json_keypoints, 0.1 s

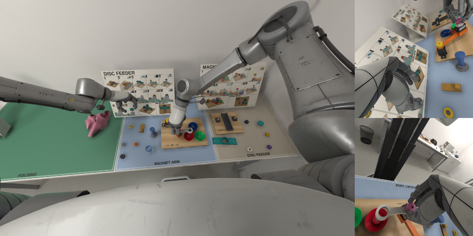R 421 -36 122, 0 -1 -100, -83 55 0, 17, tips 16 33 134, 26 66 135, 7 67 135, -11 44 66. L 576 239 132, 0 -1 -100, -51 86 -1, 41, tips 14 -22 134, 25 -79 136, 7 -80 135, -11 -43 71. Base. Head -5 57. Camera 127 -4 693, 54 -5 -84, -9 -100 0
{"right": {"points": [420.6, -35.6, 242.1, 436.1, -46.6, 122.1, 405.0, -26.0, 122.0], "thumb": [15.6, 32.8, 134.2], "index": [26.4, 65.8, 135.4], "middle": [7.0, 66.6, 135.1], "ring": [-10.8, 43.8, 65.8]}, "left": {"points": [576.2, 239.8, 252.2, 560.6, 265.5, 132.0, 591.8, 212.6, 132.4], "thumb": [13.9, -22.0, 133.9], "index": [25.3, -79.4, 135.7], "middle": [7.0, -79.9, 135.4], "ring": [-10.7, -43.4, 71.3]}, "base": [0.0, 0.0, 0.000], "head": [-0.087, 0.994]}

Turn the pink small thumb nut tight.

{"right": {"points": [419.7, -37.6, 242.4, 426.3, -47.4, 122.4, 414.8, -27.8, 122.3], "thumb": [16.6, 50.8, 129.2], "index": [24.6, 56.7, 132.6], "middle": [6.4, 58.6, 131.5], "ring": [-10.8, 44.8, 62.8]}, "left": {"points": [576.0, 239.0, 252.5, 560.5, 264.7, 132.3, 591.6, 212.0, 132.6], "thumb": [13.8, -22.4, 133.8], "index": [25.3, -79.0, 135.7], "ring": [-10.7, -43.2, 71.0]}, "base": [0.0, 0.1, 0.000]}
